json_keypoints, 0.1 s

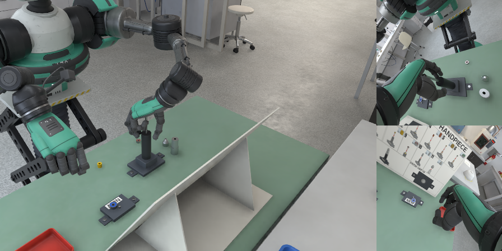R 531 -238 152, 3 6 -100, 100 0 3, 9, tips 17 30 107, 18 65 108, 7 43 74, -10 40 66, -22 39 60. L 502 12 113, 1 -1 -100, 89 45 0, 36, tips 15 -21 124, 24 -72 125, 6 -72 125, -10 -40 66, -21 -39 60. Base. Camera 1065 -528 656, -51 66 -55, 76 64 6
{"right": {"points": [527.2, -245.2, 271.4, 516.3, -237.6, 151.2, 545.5, -237.4, 152.1], "thumb": [17.3, 29.6, 106.6], "index": [17.7, 64.6, 107.8], "middle": [6.6, 43.0, 74.4], "ring": [-9.8, 40.2, 65.7], "little": [-21.5, 38.9, 59.5]}, "left": {"points": [501.3, 13.5, 232.7, 527.2, 24.3, 112.8, 477.6, -0.9, 112.7], "thumb": [14.8, -21.4, 124.3], "index": [23.7, -72.3, 125.2], "middle": [6.4, -71.8, 125.2], "ring": [-9.7, -40.1, 66.1], "little": [-21.2, -39.3, 59.6]}, "base": [0.0, 0.0, 0.000]}

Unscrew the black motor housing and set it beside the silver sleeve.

{"right": {"points": [526.7, -245.3, 271.1, 515.8, -237.5, 151.0, 545.1, -237.4, 151.9], "thumb": [17.4, 29.0, 106.6], "index": [17.6, 64.8, 107.9], "middle": [6.6, 43.1, 74.6], "ring": [-9.9, 40.1, 65.2], "little": [-21.4, 38.9, 59.5]}, "left": {"points": [500.1, 11.5, 234.0, 523.1, 17.0, 114.1, 479.1, 4.7, 113.8], "thumb": [15.0, -27.2, 124.3], "index": [23.7, -68.1, 125.1], "middle": [6.4, -66.7, 125.3], "ring": [-9.7, -40.2, 65.7], "little": [-21.0, -38.9, 59.5]}, "base": [-0.1, 0.0, 0.000]}
